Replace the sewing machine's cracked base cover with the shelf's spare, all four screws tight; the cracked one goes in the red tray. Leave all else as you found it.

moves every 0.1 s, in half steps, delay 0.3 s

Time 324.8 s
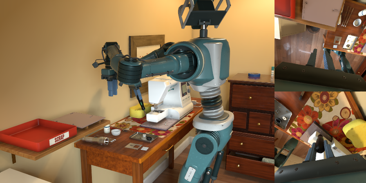C512 R500608705531595502453514587025e551529715 L468572575500600500549500587023e490533505

R502504500464394499500
R502504500464396499500
R500504500464396499500
R500504502464394499500
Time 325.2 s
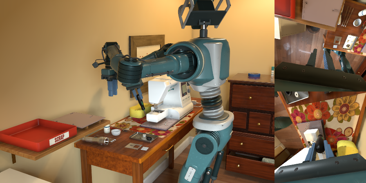C512 R499608705532595502411530535025e551530715 L468572575500600500549500587023e490533505

R502504502464394499500
R502504502464394499500
R500504502464394499500
R500504502464396499500
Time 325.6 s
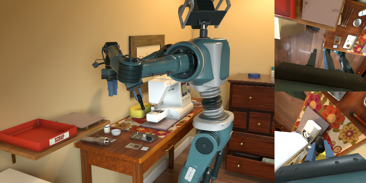C512 R500608705532595502421528446025e552532716 L468572575500600500549500587023e491533505

R500504502464396499500
R500504502464394499500
R500504502464396499500
R500504502464396499500
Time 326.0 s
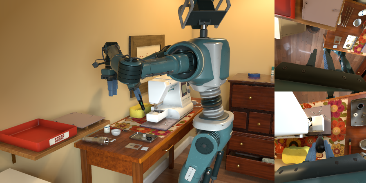C512 R500608706532595502485507401025e552534717 L468572575500600500549500587023e490533505

R500504502464396499500
R498504502464396499500
R498504502464394499500e504500502
R498504500464394501500
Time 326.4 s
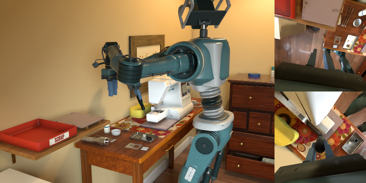C512 R500608706532595502559481421025e553536717 L468572575500600500549500587023e490533505

R498504500464396501500
R498504500464396499500
R498504500464396499500
R498504500464396499500
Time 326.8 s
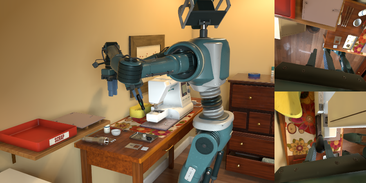C512 R499608706532595502594468492025e553536717 L468572575500600500549500587023e490533505

R500504500464396501500
R500504500464396501500
R498504500464396499500
R498504500468402499500
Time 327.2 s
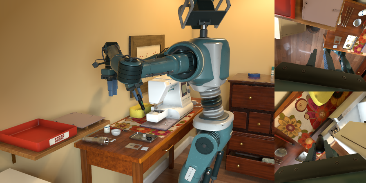C512 R499609706532595502569475568025e553538717 L468572575500600500549500587023e490533505

R498500498480440502500
R500496500496486502500
R500496502514540503500e500488502
R498496502528582503500
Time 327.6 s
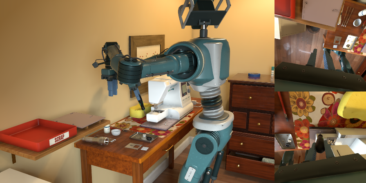C512 R499609706532595502505497600025e553539717 L468572575500600500549500587023e490533505

R498498500534600503500
R500500500536604503500
R502500500534604501500
R502498500534604501500
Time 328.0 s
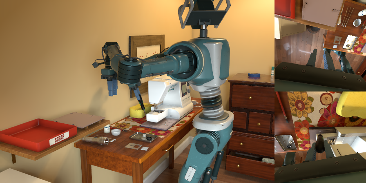C512 R499608706531595502541485590025e553537717 L468572575500600500549500587023e490533505

R502498500534604501500
R500500500536604503500
R500500500536604503500
R502498500534604503500e496490500
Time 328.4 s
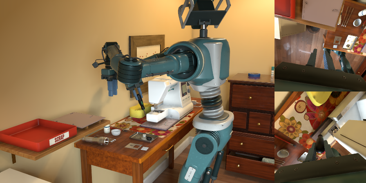C512 R499608706532595502588470538025e553537717 L468572575500600500549500587023e490533505

R502498500534604503500
R500500500536604503500
R500500500536604501500
R500500500536604501500
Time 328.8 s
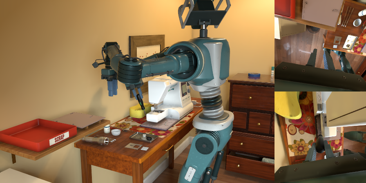C512 R499608706531595502586472458025e553535717 L468572575500600500549500587023e490533505

R500500500536604503500
R500498498536604503500
R500498498536604503500e498486498
R500500498534604503500
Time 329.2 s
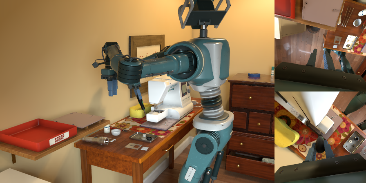C512 R500608706532595502519495402025e553534717 L468572575500600500549500587023e490533505

R500500500534604503500
R500500500534604501500
R500500500536604501500
R500500498536604501500
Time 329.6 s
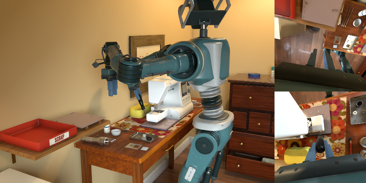C512 R500608705531595502445520419025e552532717 L468572575500600500549500587023e490533505

R500500498536604503500
R500500500534604503500
R498500500534604501500e493486493
R498500500534604501500
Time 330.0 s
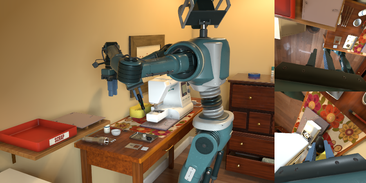C512 R500608705532595502406531489025e552531716 L468572575500600500549500587023e491533505

R498498500536604503500
R500500500534596501500
R502504500520560500500
R502506502506522501500
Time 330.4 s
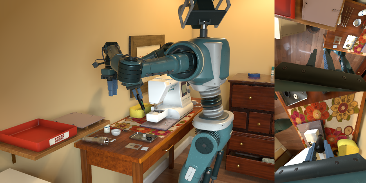C512 R499608705532595502428523565025e551528715 L468572575500600500549500587023e491533505

R502504500
R502504500500500500500
hold
hold
